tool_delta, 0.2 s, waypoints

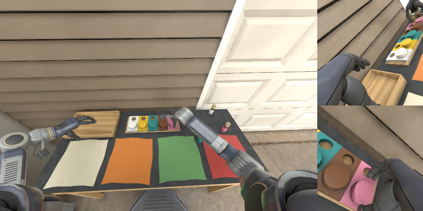R 103 607 433, 0 100 0, -3 0 100, 62, tips 15 8 124, 23 85 126, 6 85 126, -10 41 66, -21 39 59. L -401 520 313, 26 91 33, -56 42 -72, 96, tips 15 12 123, 21 -106 124, 4 -106 125, -13 -107 122, -28 -104 102. Base. Camera 673, 0 72 70, 100 0 0

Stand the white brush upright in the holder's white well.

R493504465500500500501t500500500i500500500m500501500r500499499l500500500 L500500500 B500500500
